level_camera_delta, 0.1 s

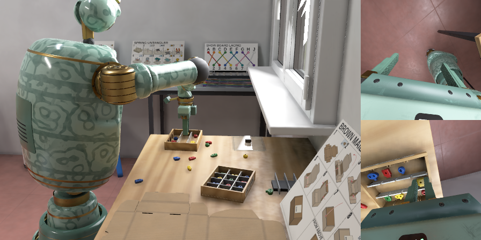R 18 539 1619, 1 100 0, 17 0 98, 17. L -340 442 1812, 0 100 0, 57 0 -82, 110. Base. Camera 574, 0 29 96, 100 1 0

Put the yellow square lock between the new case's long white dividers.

R500512499500500500497 L500500500 B500500500
